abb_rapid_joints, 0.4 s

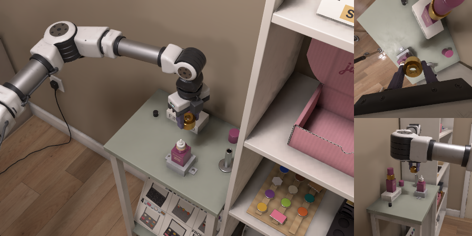R joints -24 96 86 92 84 94 29, 749 -202 177, 0 0 -100, 99 -12 0, 44. Torso joints 632. Camera 217 -721 1095, 43 46 -77, 73 -68 0
MoveAbsJ [-24.5,95.7,85.7,91.8,84.5,94.3,29.3], vmax, fine, tool0;
g_MoveTo 44.0;
Set_torso [632.4];

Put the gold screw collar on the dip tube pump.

MoveAbsJ [-24.9,95.9,86.1,99.8,83.8,93.1,10.6], vmax, fine, tool0;
g_MoveTo 39.1;
